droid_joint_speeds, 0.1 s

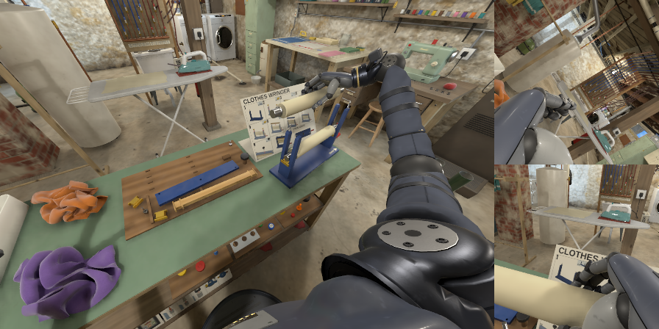R joints 42 64 2 71 102 -85 -7, 544 -487 320, 12 62 -78, 96 14 26, 42, tips 16 18 125, 22 75 125, 4 74 125, -12 70 122, -28 71 109. L joints -22 14 42 138 81 -37 56, 415 339 291, 67 -72 17, -73 -68 -3, 96, tips 15 12 123, 21 -106 124, 4 -106 125, -13 -107 122, -28 -104 102. Torso joints 649. Base. Head -26 46. Camera 124 -36 582, 63 -30 -72, -43 -90 0

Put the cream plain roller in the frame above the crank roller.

[0.64, 0.12, -0.48, -1.05, 0.20, -0.48, -0.86, 0.72, 0.000, 0.000, 0.000, 0.000, 0.000, 0.000, 0.000, 0.000, 0.000, 0.000, 0.000, 0.000, 0.000, 0.000, 0.000, 0.00, 0.00, 0.00, 0.00, 0.01, 0.00, -0.01, 0.00, 0.000, 0.000, 0.000, 0.000, 0.000, 0.000, 0.000, 0.000, 0.000, 0.000, 0.000, 0.000, 0.000, 0.000, 0.000, 0.002, 0.000, 0.000, 0.00, 0.00, 0.00]
